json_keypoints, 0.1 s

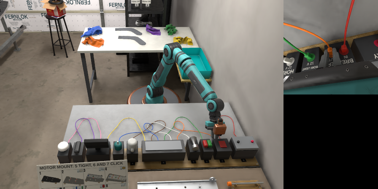R 850 400 57, 55 7 -83, -13 99 0, 13. Camera 1807 1 1209, -76 -6 -65, -9 100 1
{"arm": {"points": [783.3, 391.4, 156.0, 852.1, 383.9, 56.6, 847.7, 416.7, 56.6]}}

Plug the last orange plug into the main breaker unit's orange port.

{"arm": {"points": [783.2, 391.4, 156.3, 853.2, 374.4, 56.8, 846.4, 426.1, 56.9]}}
